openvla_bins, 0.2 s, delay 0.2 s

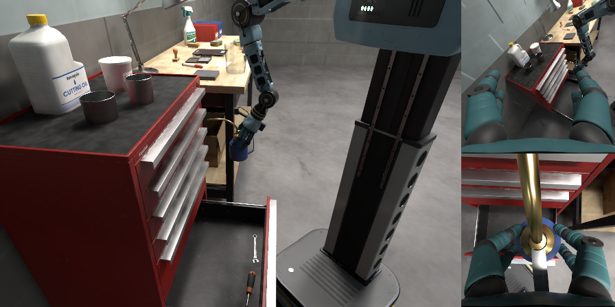R 35 -50 1153, -50 72 49, 8 -52 85, 44, tips 19 -30 130, 19 30 131, -19 39 131, -19 -40 131. L 97 -303 303, -55 -5 83, 83 12 55, 112, tips 19 66 131, 19 -66 131, -19 -66 131, -19 66 131. Camera 1302, 0 -85 -52

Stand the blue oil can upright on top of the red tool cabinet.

130 106 128 128 121 123 67 128 128 128 128 128 128 128 129 128 128 128 128 128 128 128 128 128 128 255 128 128 128 128 128 128 128 128 128 128 128 128
